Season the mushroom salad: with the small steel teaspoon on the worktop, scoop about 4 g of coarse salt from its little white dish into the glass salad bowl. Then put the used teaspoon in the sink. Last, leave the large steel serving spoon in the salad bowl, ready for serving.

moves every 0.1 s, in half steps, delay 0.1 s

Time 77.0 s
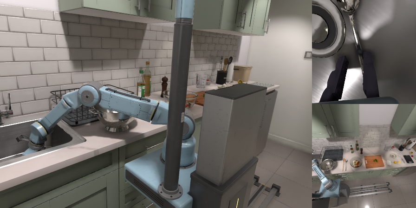C516 R342647475462592498496501600026e426551467

R501484508
R500472504
R500480502
R500494500
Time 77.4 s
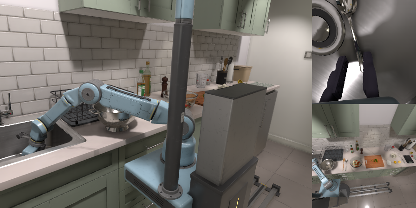C516 R342643477462592498497500600026e427549468

hold
hold
R504474499
R508446499
R514420500
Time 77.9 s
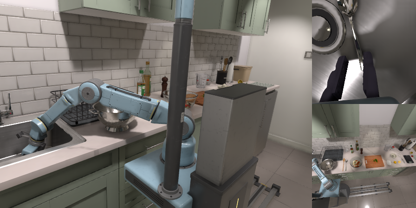C516 R342642477462592498497500600026e428546467

R516410502
R516400502
R516396500e535428496
R518394500e537430496
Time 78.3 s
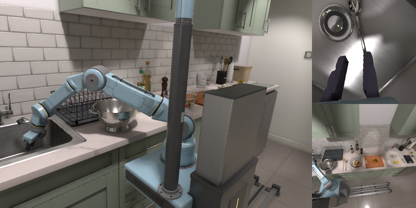C516 R345622477462592498496500600026e433531466

R518396500e539436495
R516396500e537442494
R518396502e539446493
R524398505500502500500e541446493
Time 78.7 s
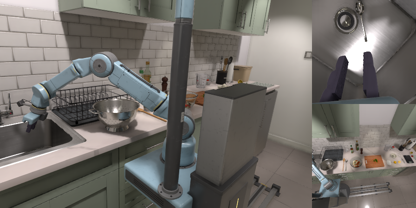C516 R349599477462592498497500600026e442517465

R531402508500504500500e547444494
R542408515502508502500e553442494
R551418524503512504500
R562434534503514504500
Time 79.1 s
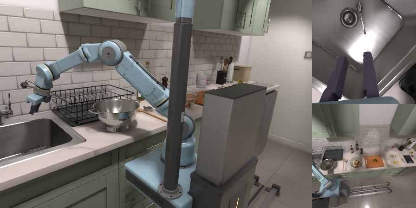C516 R356577479461592500500500600026e452504464

R572452539501514504500
R581472546501516506500
R586486551503516506500
R590496553503516506500
